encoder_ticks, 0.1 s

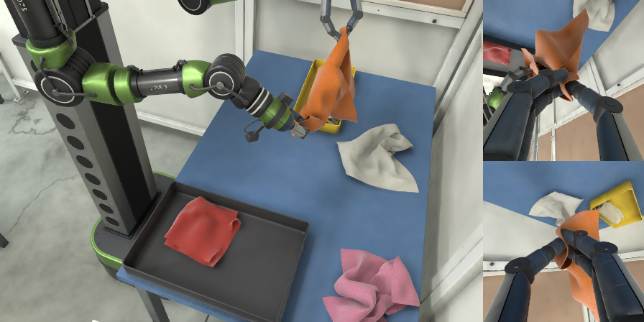R joints -14 -5 107 -14 -46 -106, 569 -55 261, 43 56 -71, -79 61 0, 0, tips 0 -5 145, 12 3 147, -12 4 148. L joints -7 11 120 -2 -79 -145, 595 120 411, 26 -37 -89, 93 36 12, 0, tips 0 7 146, 12 -3 146, -12 -4 148. Torso joints 823. Base. Camera 682 -713 892, -24 61 -75, 93 37 0
1885,1986,3269,1887,1522,838,0,0,-5,145,12,3,147,-12,4,148,1974,2174,3418,2022,1154,400,0,0,7,146,12,-3,146,-12,-4,148,823,0,0,2048

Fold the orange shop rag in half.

1886,1986,3268,1887,1521,837,0,0,17,132,12,-16,137,-12,-16,137,1974,2175,3418,2023,1153,400,0,0,-17,133,12,12,138,-12,16,137,823,0,0,2048
